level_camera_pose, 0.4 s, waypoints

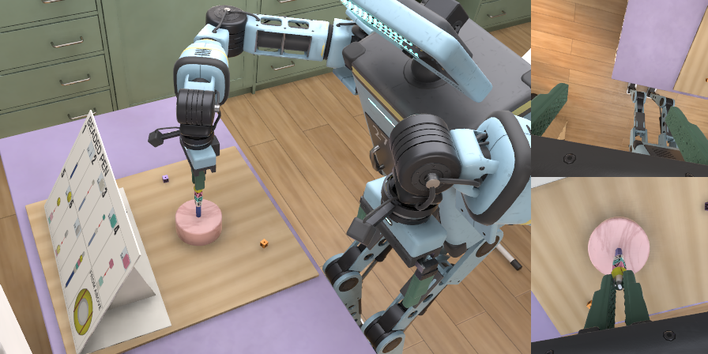R -93 941 905, 0 100 -1, -37 1 93, 11. L 206 652 484, 0 100 0, -44 0 90, 110. Base. Camera 1109, 4 71 70, 100 -6 0
R477735476500600499463501593011 L551663371500600500456500590110 B500500500

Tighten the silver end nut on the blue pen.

R477735476500600499545501589000
